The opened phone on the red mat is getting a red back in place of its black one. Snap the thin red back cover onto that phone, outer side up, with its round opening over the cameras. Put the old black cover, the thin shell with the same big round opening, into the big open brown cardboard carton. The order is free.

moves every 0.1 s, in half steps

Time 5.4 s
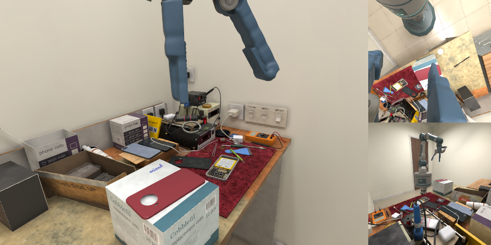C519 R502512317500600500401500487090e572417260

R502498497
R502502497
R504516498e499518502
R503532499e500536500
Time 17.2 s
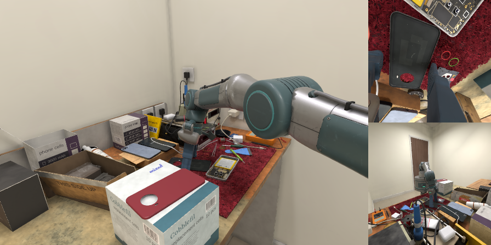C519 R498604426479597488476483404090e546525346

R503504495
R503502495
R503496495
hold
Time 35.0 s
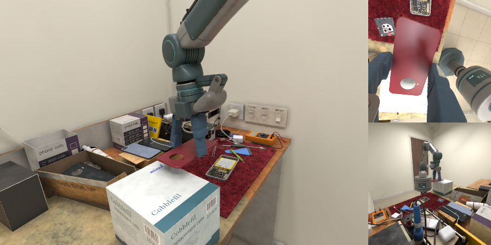C519 R511562378512599491573485434077e548461309

R544498602506492499500
R544498602504492501500
R544498602504490501500
R542500601504490501500
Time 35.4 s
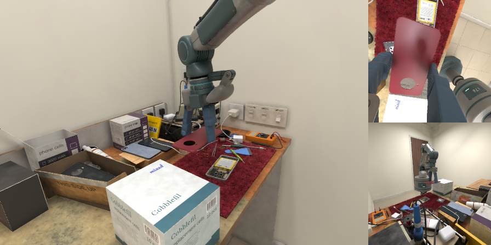C519 R519562400513599494578486438077e550470321

R542504601506492499500
R542518599506492499500
R543532594507490500500
R538552583506490502500
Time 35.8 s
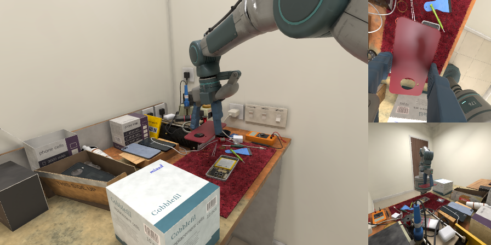C519 R527566420513599497581488443077e552485334

R531568572504492501500
R522582553504492501500
R516586537506492499500
R510574521506494499500
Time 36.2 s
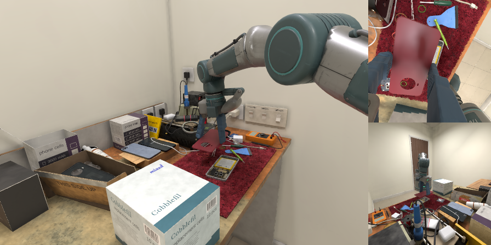C519 R532582433513599500584489448077e553502343

R505562511504494501500
R504542505
R503528502
R503512499
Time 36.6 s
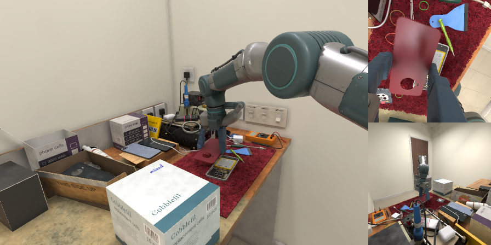C519 R533592435513599502586490450077e553507345

hold
hold
hold
hold
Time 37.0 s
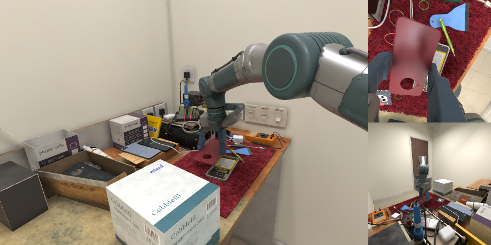C519 R533593435513599502586490450077e553507345

R512500486498498499500
R524506472496500499500
R538510455490500500500
R545514448487500501500
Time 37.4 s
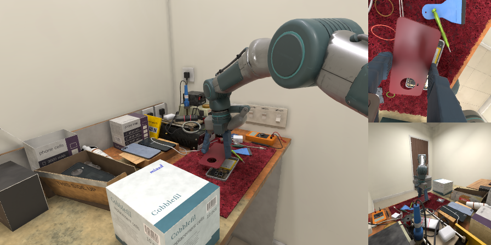C519 R538595429513599498586487450077e555502343

R538522458490500500500
R524530472493500500500
R510530485
R504522493
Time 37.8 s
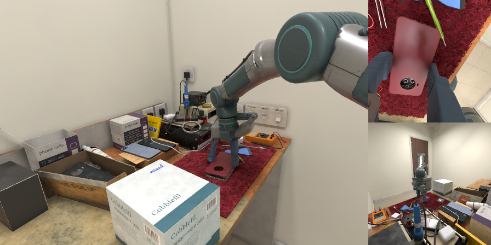C519 R543601424513599494586485451077e557500343

R501512498
R501510498
R501508498
R501508498
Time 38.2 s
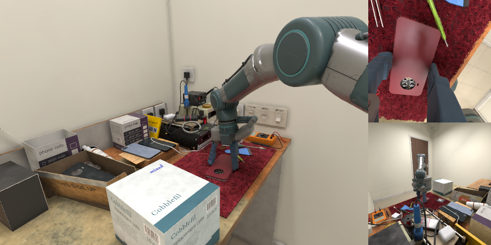C519 R543603424513599494586485451077e557502344

hold
hold
hold
R502500497500500500509
hold
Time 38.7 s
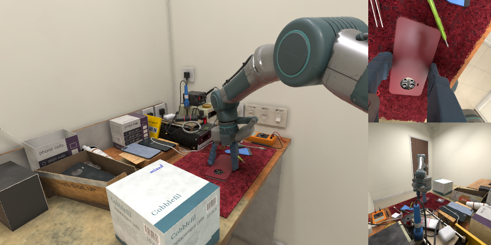C519 R543604424513599494586486451077e557502344

hold
hold
hold
R502492497
R502488497
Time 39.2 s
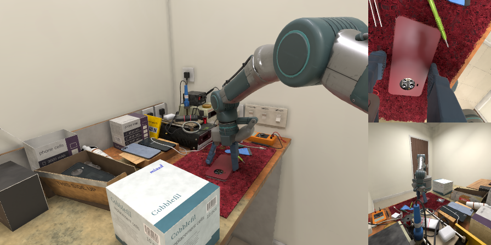C519 R543604424513599494586486451086e557502344

R502482497
R501480498502500504460
R494482501504500508460
R487484505505500511460
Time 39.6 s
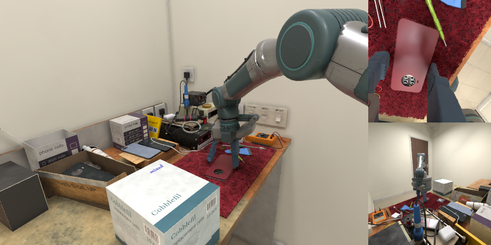C519 R543601424511599495586487451081e558499343

R483492508503500509473
R487498505
R494504501501500503500
R497508498
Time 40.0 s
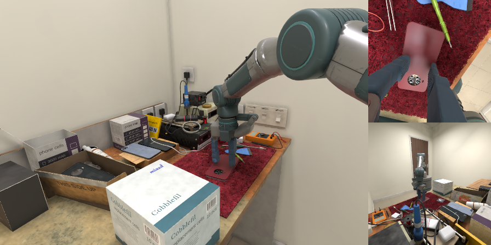C519 R540600426507600496587492451045e558499343

R501508498
hold
hold
hold
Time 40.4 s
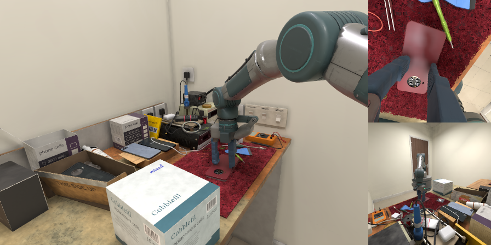C519 R540602426506600496587493451045e558500343

R499502497
R499508497
R501514498
R501516498
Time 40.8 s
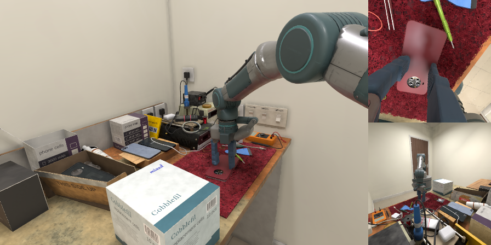C519 R539603426506600497587493451045e558500344

R502522497
R502526497
R502526497
hold
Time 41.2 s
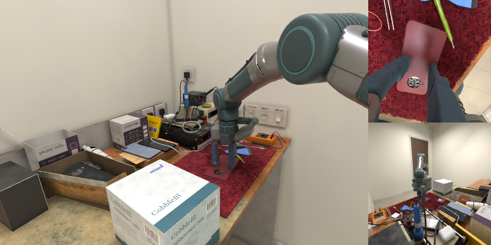C519 R539603426505600497587494451045e558501344

hold
R501506498
R502490497498500499540
R509484494499500497540
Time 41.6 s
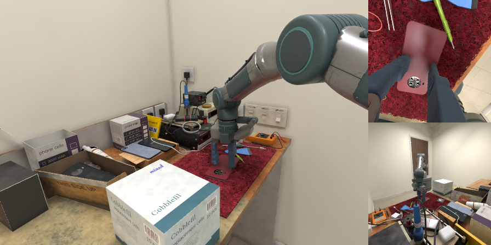C519 R540603426506600496587493451045e558501344

R515484488499500494540
R517488485495502489540
R517494485492502487526
R513498492
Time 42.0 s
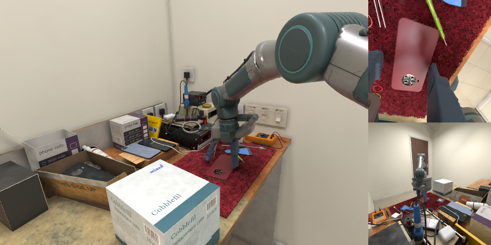C519 R543601424513599493586485450090e558500343

R508496496498500496500
hold
hold
hold
R501506496
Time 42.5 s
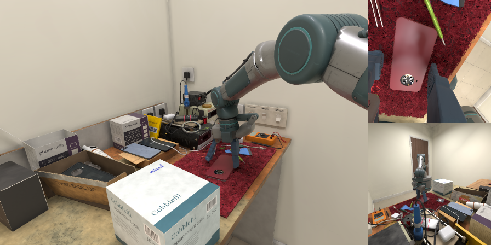C519 R543601424513599492586484451090e558501344

R502514494
R502516494
R501510498501500498485
R498504499
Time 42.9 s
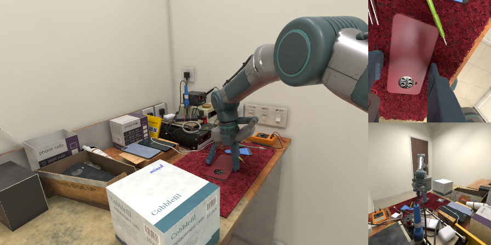C519 R543604423514599492585484451090e557502344

R494500501500500500500
hold
R500496500
R501492498
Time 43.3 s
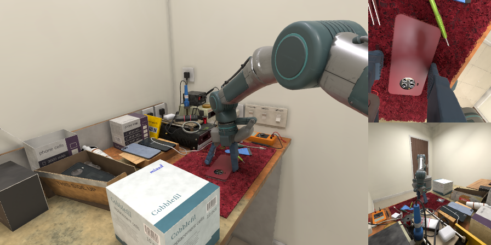C519 R542604424514599492585484451090e557503344

R501488498
R502490497
hold
hold
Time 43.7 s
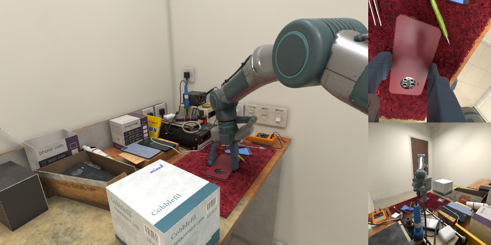C519 R543603424514599492585484451077e557502344

hold
hold
R501500498
R501504498500500500513
R501504498
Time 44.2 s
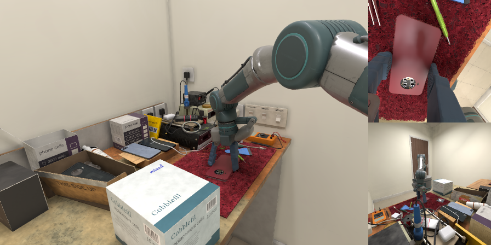C519 R543604424514599492585484451077e557503344

hold
hold
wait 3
R502498497
R503496495
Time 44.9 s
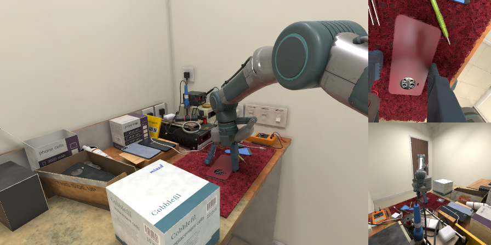C519 R543604424514599492585484451090e557503344

R505480496
R504460498502500501500
R502440497505500503500
R502432494513498506500
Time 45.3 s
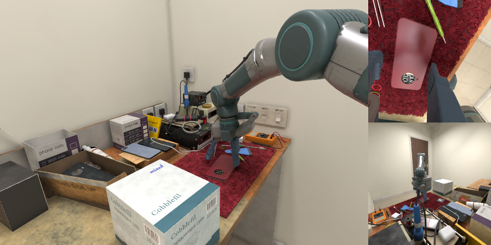C519 R543598423513599493586485450090e558498342

R501436496522496510500
R501446496529494515500
R499452497533494515500
R501452496536494515500
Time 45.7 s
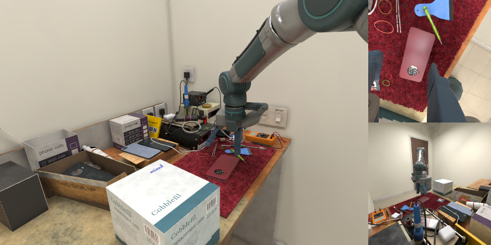C519 R543587423504599512588502452090e562479333

R499452494534496514500
R501452496534496514500
R499452497534496514500
R501452496535496512500
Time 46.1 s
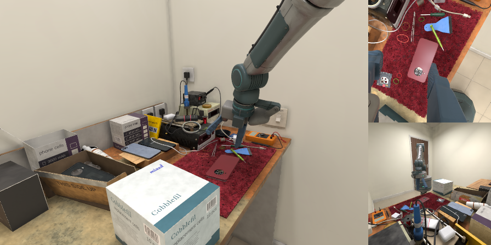C519 R543579423496594533588519457090e565465322

R501452496537498510500
R501452496537498510500
R501452496537498510500
R502452494537498510500
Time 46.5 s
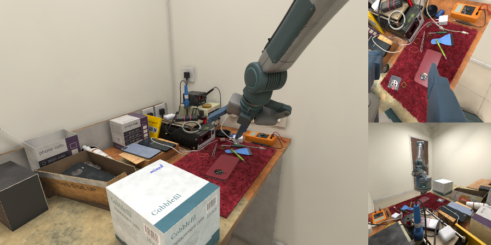C519 R543569422488582556587536466090e568457312

R502454494535500509500
R501456496533500508500
R502464497528500505500
R502470497522500503500
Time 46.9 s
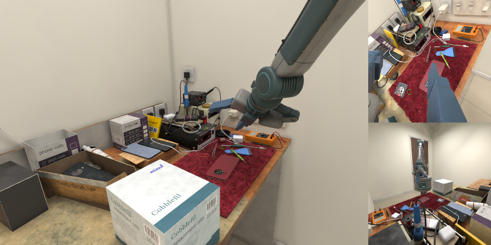C519 R543561421483566574584549476090e570452306

R501478496515500503500
R499484497511498502500
hold
hold
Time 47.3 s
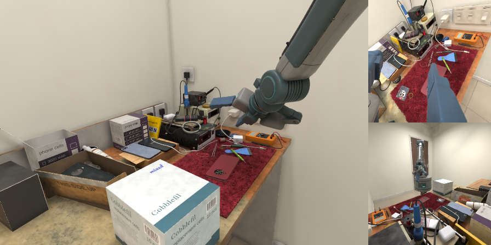C519 R543557421481557580583552482090e570452305

hold
hold
hold
hold
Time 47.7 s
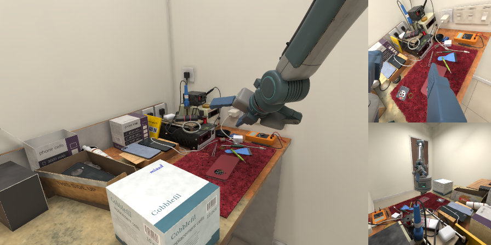C519 R543557421481558580583552482090e570452305

R499498497
hold
hold
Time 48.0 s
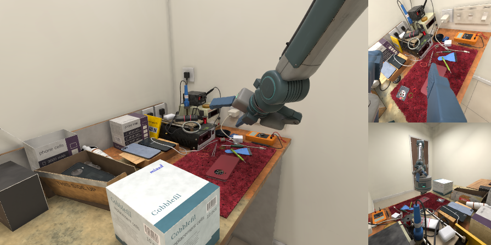C519 R543557421481558580583552482090e570452305

hold
hold
hold
hold
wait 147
done
